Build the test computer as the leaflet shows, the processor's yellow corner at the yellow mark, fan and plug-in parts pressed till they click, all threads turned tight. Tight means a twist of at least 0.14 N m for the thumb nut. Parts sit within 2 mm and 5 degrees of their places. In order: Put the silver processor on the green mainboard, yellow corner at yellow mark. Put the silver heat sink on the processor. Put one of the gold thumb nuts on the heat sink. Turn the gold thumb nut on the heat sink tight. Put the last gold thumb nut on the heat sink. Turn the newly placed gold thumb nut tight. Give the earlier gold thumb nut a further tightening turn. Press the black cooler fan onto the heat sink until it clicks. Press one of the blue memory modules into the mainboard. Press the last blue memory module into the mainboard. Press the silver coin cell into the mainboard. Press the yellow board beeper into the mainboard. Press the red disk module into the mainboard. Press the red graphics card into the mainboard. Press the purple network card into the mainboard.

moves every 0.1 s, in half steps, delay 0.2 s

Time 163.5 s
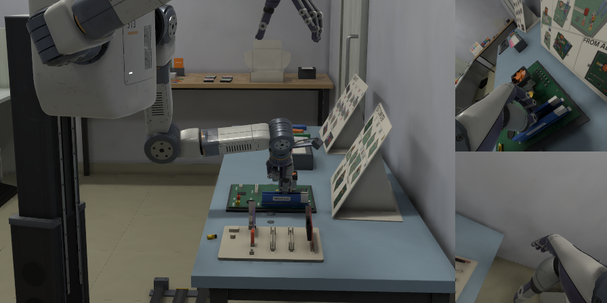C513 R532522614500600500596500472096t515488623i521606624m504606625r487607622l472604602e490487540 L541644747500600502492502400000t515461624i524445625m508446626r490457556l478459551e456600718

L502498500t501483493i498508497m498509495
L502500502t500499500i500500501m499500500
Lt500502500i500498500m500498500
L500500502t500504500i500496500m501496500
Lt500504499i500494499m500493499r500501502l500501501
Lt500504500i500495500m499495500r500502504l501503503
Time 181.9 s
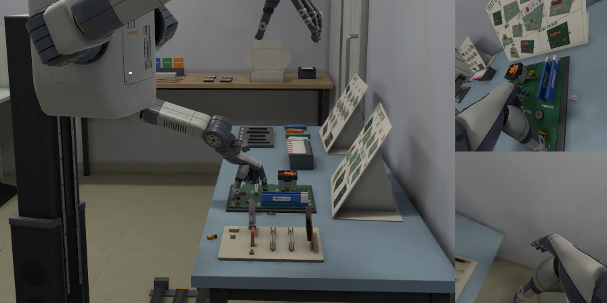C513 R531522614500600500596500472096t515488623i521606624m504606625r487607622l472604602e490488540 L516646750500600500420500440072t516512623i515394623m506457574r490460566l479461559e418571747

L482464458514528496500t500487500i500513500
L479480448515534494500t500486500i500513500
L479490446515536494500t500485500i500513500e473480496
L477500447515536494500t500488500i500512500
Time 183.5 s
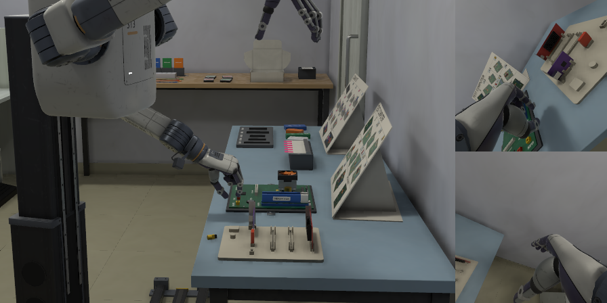C513 R531522614500600500596500472096t515488623i521606624m504606625r487607622l472604602e490488540 L502636715527592528405520524009t516471624i516437625m506457573r490460565l479461559e400560742

L477500449515536494500
L477500449515536494500e499492504
L477500449515538494500e503492510
L477500451516536496500e505494509
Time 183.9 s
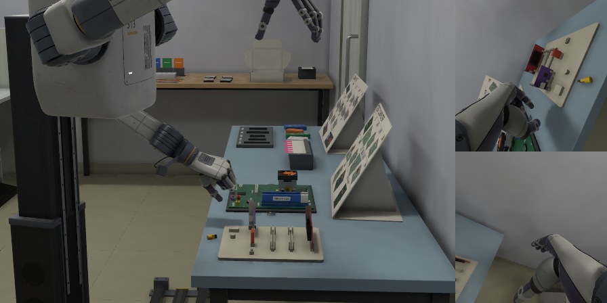C513 R532522614500600500596500472096t515488623i521606624m504606625r487607622l472604602e490488540 L498636706537588531414520548013t515473624i515433626m507457574r490460566l479461560e397558740

L477500451516536496500e507496509
L479500450515536494500e512498513
L477502451515538494500e517498518
L477502451517538494500
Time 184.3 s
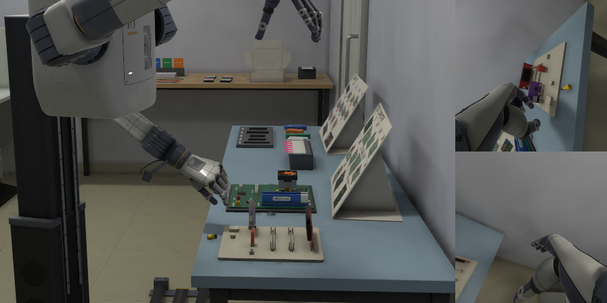C513 R531522614500600500596500472096t515488623i521606624m504606625r487607622l472604602e490488540 L494636696547583530429516569013t515473624i515433626m507457574r490460566l479461560e398557742

L477504453516536496500
L479510452516534496500
L482520456514532496500
L488534467512524496500
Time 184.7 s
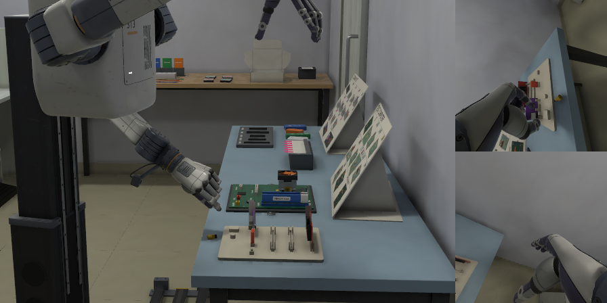C513 R531522614500600500596500472096t515488623i521606624m504606625r487607622l472604602e490488540 L490636686558578526449510585013t515473624i515433626m507457574r490460566l479461560e401557745

L491540481506514497500
L495530491502506500500
hold
hold
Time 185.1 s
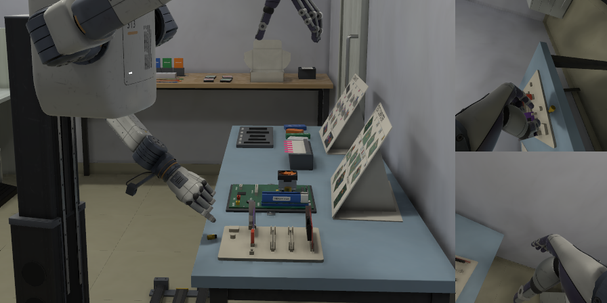C513 R532522614500600500596500472096t515488623i521606624m504606625r487607622l472604602e490488540 L488641679563574522464503593013t515473624i515433626m507457574r490460566l479461560e405562746

hold
hold
L500516500500502500500
L498532500
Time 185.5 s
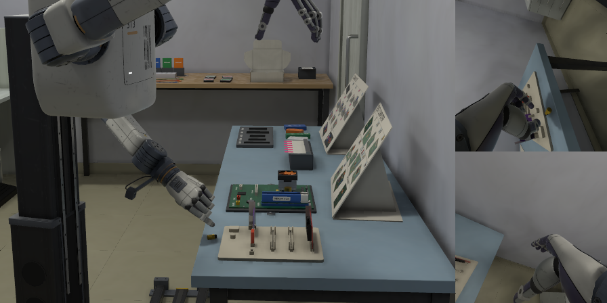C513 R531522614500600500596500472096t515488623i521606624m504606625r487607622l472604602e490488540 L487643679563574521465503593013t515473624i515433626m507457574r490460566l479461560e405562745

L498542500500502500500
L498540498t500496501i500506500e486520468
L500534500
L500526500t500496500i500506499
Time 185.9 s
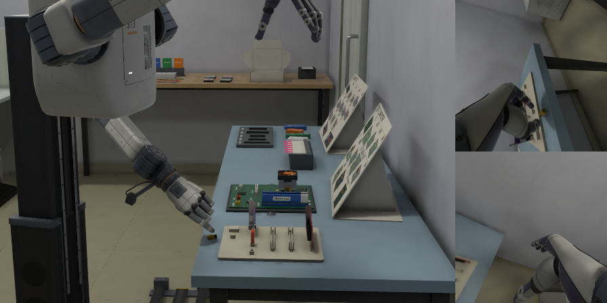C513 R531522614500600500596500472096t515488623i521606624m504606625r487607622l472604602e490488540 L487648679564574521466503594013t515473624i515433626m507457574r490460566l479461560e403565741

Lt500495500i501507500
Lt500495500
Lt501495500i501505500
Lt501494500i501507500
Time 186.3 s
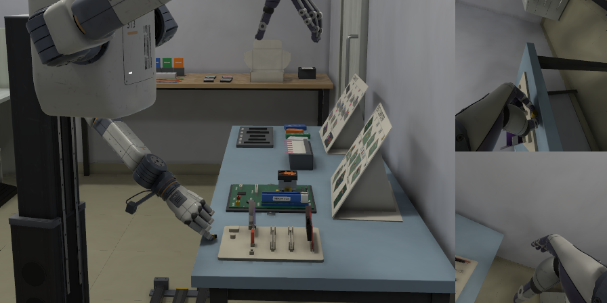C513 R531522614500600500596500472096t515488623i521606624m504606625r487607622l472604602e490488540 L487653678564574520466504594006t514469624i516440625m507457574r490460566l479461560e401567736

Lt501496498i501506498r500500499
Lt501493498i501509497m500500497r500500497l500500497
Ll501500497
Lt502490498i502510497m500500497r500500497
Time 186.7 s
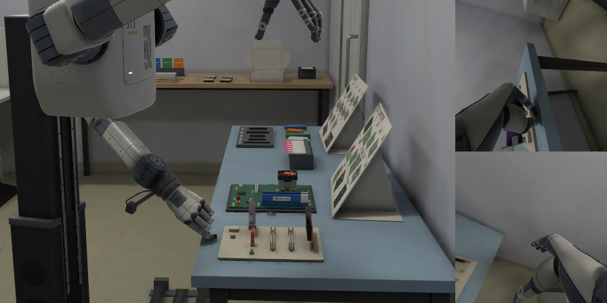C513 R531522614500600500596500472096t515488623i521606624m504606625r487607622l472604602e490488540 L487652678564574520466504594002t514467625i516443627m507457574r490460566l479461560e401567736

Lm500500497r500500497l501499498
Le490502485
Lm500500497r500500497l500500498e476502469
Li501510497m500500497l500500498e471502462
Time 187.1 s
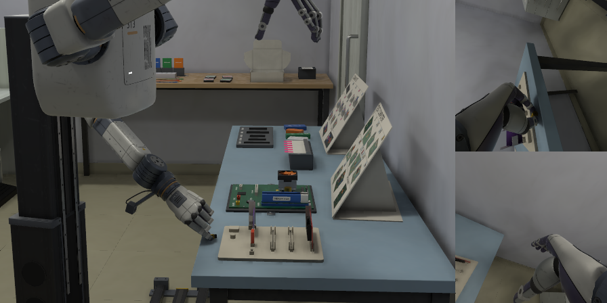C513 R531522614500600500596500472096t515488623i521606624m504606625r487607622l472604602e490488540 L487653678564574520466504594001t514466625i516443626m507457571r490460563l479461556e401567736

Le477502467
Lm500499498r500499498l500499498
Le490500483
hold
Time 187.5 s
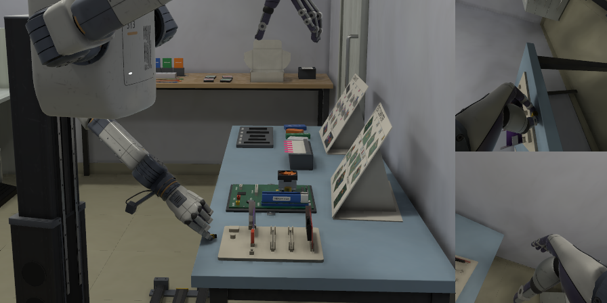C513 R531522614500600500596500472096t515488623i521606624m504606625r487607622l472604602e490488540 L487653678564574520466504594001t514466625i516443626m507456567r490460560l479460554e396567731

hold
Le495502491
hold
hold
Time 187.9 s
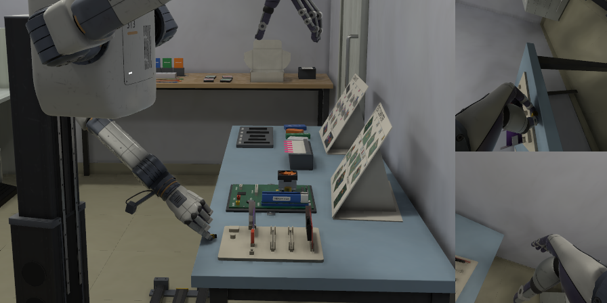C513 R531522614500600500596500472096t515488623i521606624m504606625r487607622l472604602e490488540 L487653678564574520466504594002t514466625i516443626m507455566r490459558l479459553e395567729

Le497500492
hold
hold
hold
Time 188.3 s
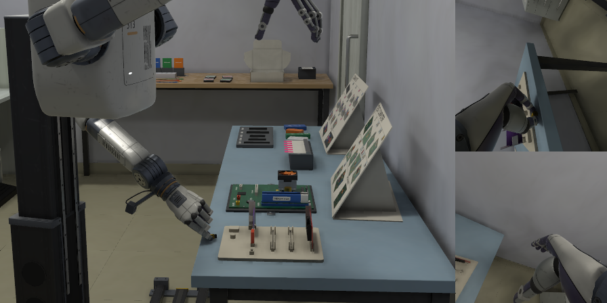C513 R531522614500600500596500472096t515488623i521606624m504606625r487607622l472604602e490488540 L487653678564574520466504594002t514466625i516443626m507455566r490459558l479459553e394567727

Le497502492
hold
Le495502491
L503484508496498503500
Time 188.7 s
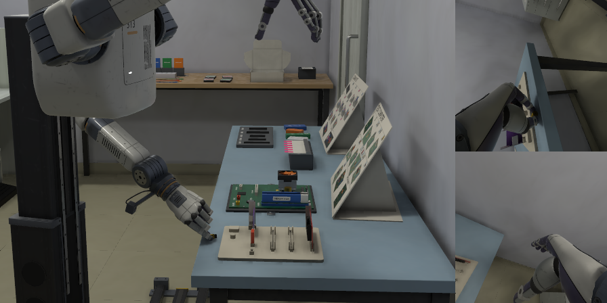C513 R531522614500600500596500472096t515488623i521606624m504606625r487607622l472604602e490488540 L487653678564574520466503594002t514466625i516443626m507455566r490459558l479459553e394567726

L506460517493496507500e492478513
L512450533485490512500t501493498i501508498r500499500
L516460544476486519500m500500501r500499501l500500501
L519474554473482524500
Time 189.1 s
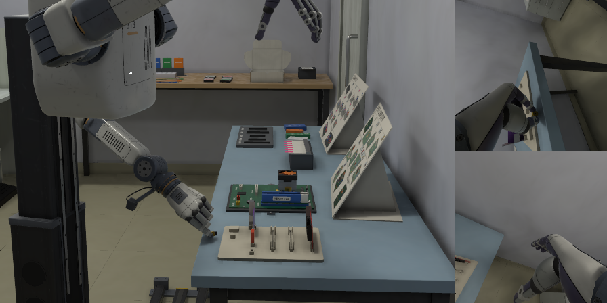C513 R531522614500600500596500472096t515488623i521606624m504606625r487607622l472604602e490488540 L487650680562576520464505593002t515466625i516444626m507455566r490459558l479459553e393566727

L524482557471482524500m500501502l500500502
L522488560471480526500
L522488558473480524500
L516492546478484519500
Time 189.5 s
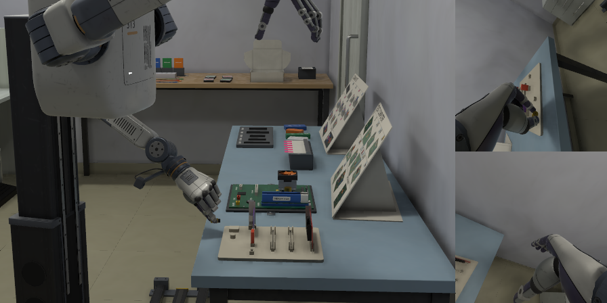C513 R531522614500600500596500472096t515488623i521606624m504606625r487607622l472604602e490488540 L490644689549587512454514587002t514466625i516444627m507456567r490458559l478459554e397560739

L513494535484488514500t500493498r500501501
L509496525487492512500
L509496525489492510500e526482527
L507498525491492509500e505492507
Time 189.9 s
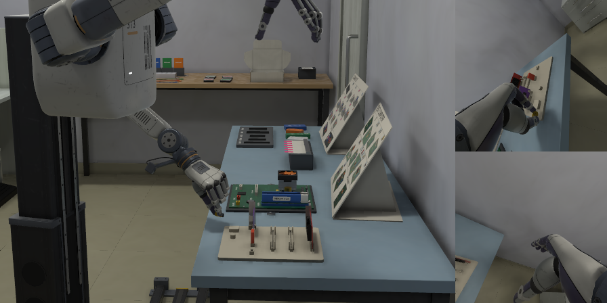C513 R532522614500600500596500472096t515488623i521606624m504606625r487607622l472604602e490488540 L493642698535594502442520579001t514466625i516444627m507456568r490458560l478459555e407554752

L508498531487490512500e491500493
L514494541480486517500e484506486
L517490552473482522500e486510484
L520490558471480524500e485520478
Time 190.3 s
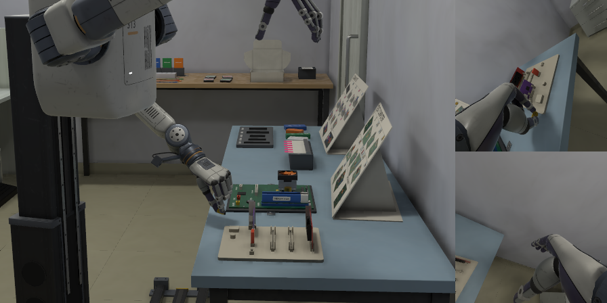C513 R532522614500600500596500472096t515488623i521606624m504606625r487607622l472604602e490488540 L494642703529596497436521574002t514467625i516444627m507456568r490459560l478459555e410552755

L520492560471480526500e489528475
L522492560471482526500e495536474
L520490560471482524500e503540477
L520492560471480524500e509544479
